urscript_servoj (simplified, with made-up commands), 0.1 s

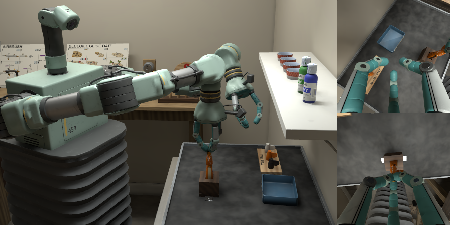R joints 106 -7 -95 61 -109 112 -46, 521 108 152, -1 0 -100, -22 -98 0, 0, tips 0 -6 145, 7 2 145, -9 5 147. L joints 70 53 -40 103 -133 106 -88, 578 277 184, 49 -37 -79, -20 -93 31, 28, tips 0 22 147, 19 -11 147, -19 -11 147. Torso joints 410. Base. Camera 995 -869 667, -50 79 -35, 85 52 -3
right: servoj([1.8568, -0.1262, -1.6551, 1.0653, -1.9031, 1.9578, -0.8054])
right: rq_move(255)
right: set_thumb([0.000, -0.006, 0.145])
right: set_index([0.007, 0.002, 0.145])
right: set_middle([-0.009, 0.005, 0.147])
left: servoj([1.2217, 0.9209, -0.6944, 1.8035, -2.3276, 1.8558, -1.5374])
left: rq_move(204)
left: set_thumb([0.000, 0.022, 0.147])
left: set_index([0.019, -0.011, 0.147])
left: set_middle([-0.019, -0.011, 0.147])
set_torso([0.410])
set_base([0.000, 0.000, 0.0000])

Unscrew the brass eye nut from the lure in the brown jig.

right: servoj([1.8781, -0.1257, -1.6944, 1.0739, -1.8484, 1.9137, -1.3444])
right: rq_move(223)
right: set_thumb([0.000, 0.012, 0.133])
right: set_index([-0.017, -0.010, 0.126])
right: set_middle([0.017, -0.010, 0.126])
set_base([0.000, 0.000, -0.0001])
